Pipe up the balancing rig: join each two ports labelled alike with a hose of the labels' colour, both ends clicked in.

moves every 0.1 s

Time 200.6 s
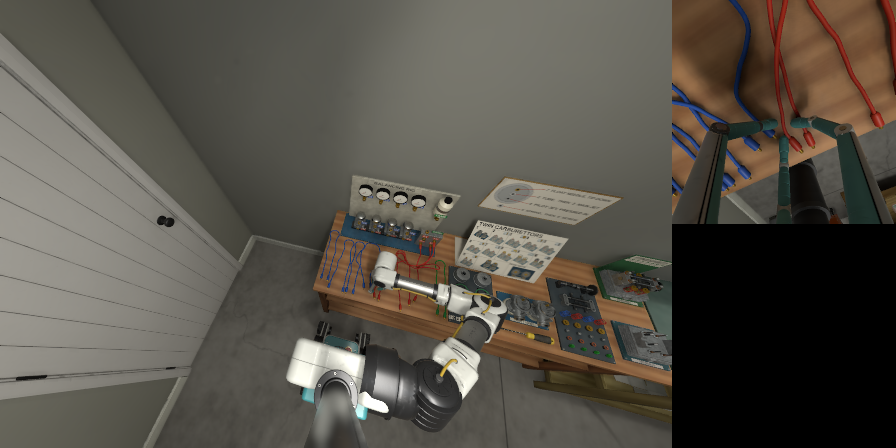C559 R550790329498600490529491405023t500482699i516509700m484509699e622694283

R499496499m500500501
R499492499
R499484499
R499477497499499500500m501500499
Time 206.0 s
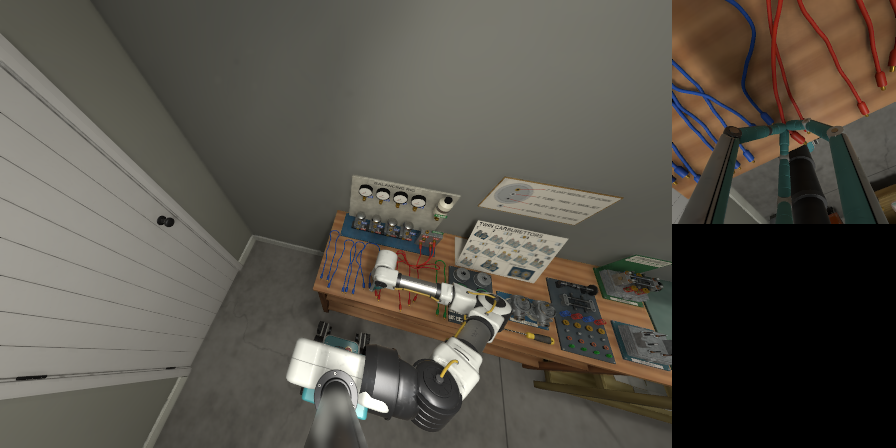C559 R549781327498600491529492405000t500497699i508505700m496503699e624691283

R516473508502528497500
R520467510503534497500
R523464511503539496500
R525462512503542497500
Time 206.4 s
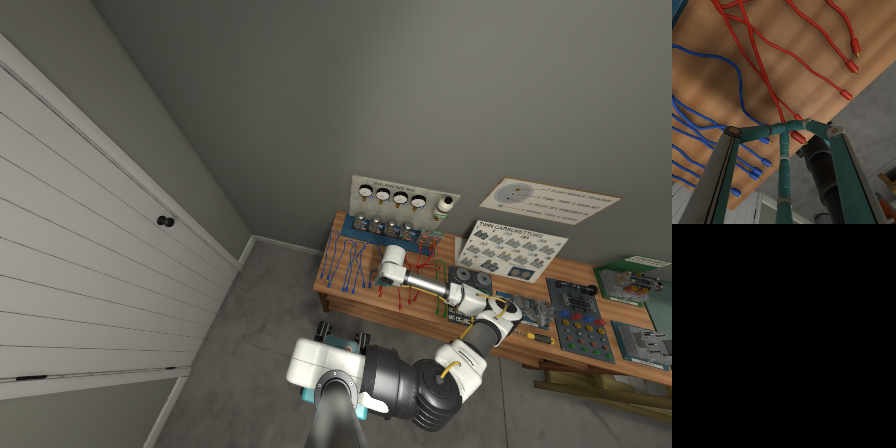C559 R556771331499600495490495401000t500497699i508505700m496503699e628688280

R525464513503544497500e515483486
R525468513503544498500e514484486
R525474513504544498500
R525481513504544498500
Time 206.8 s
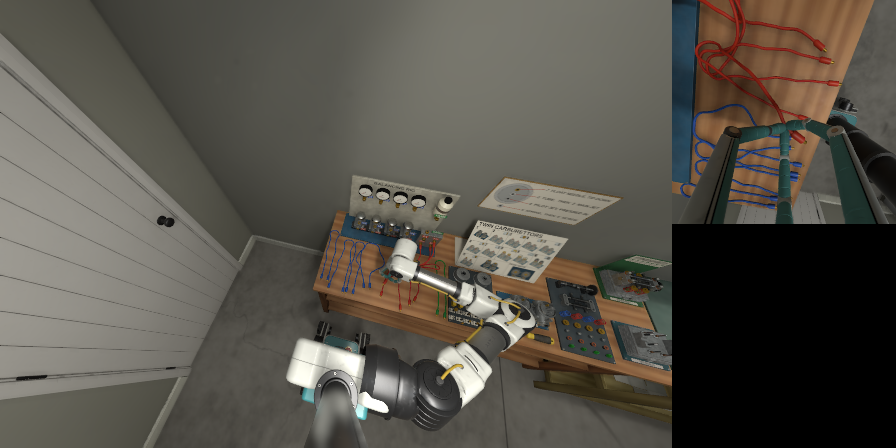C559 R564761336500600499445499417000t500497699i508505700m496503699e632683276

R526487513504544498500
R526493512504544499500
R526496513504544499500
R526498513504544500500
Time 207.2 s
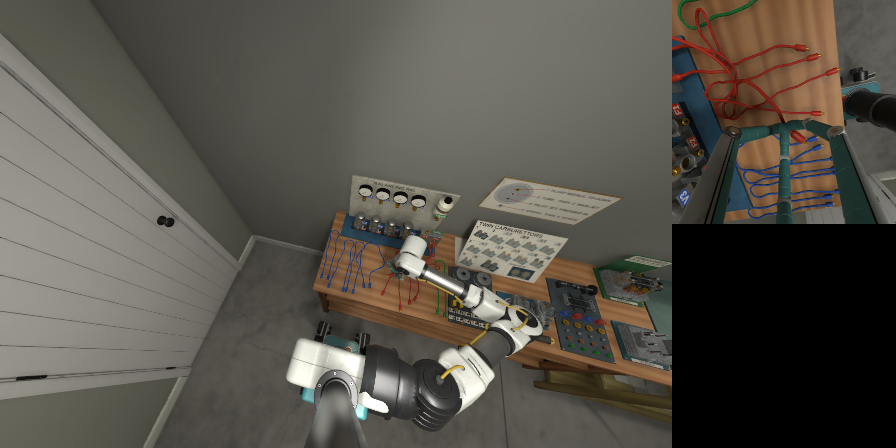C559 R573759340501600503412503452000t500497699i508504700m496503699e634682271

R526499513505544501500
R526499513505544501500
R526499512505544501500
R525499512505544502500
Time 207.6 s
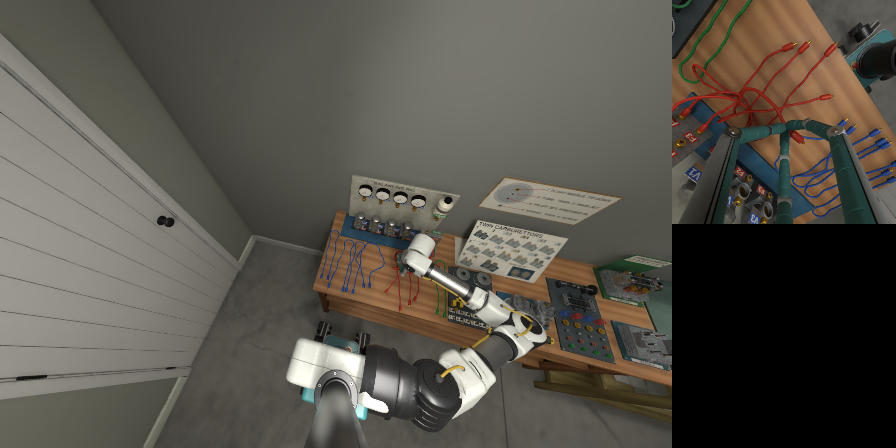C559 R582759345502600507400502498000t500497699i509504700m496503699e635683268

R526499513505544502500e506498487
R526499514506544503500
R528500514506544503500
R529500515506544504500
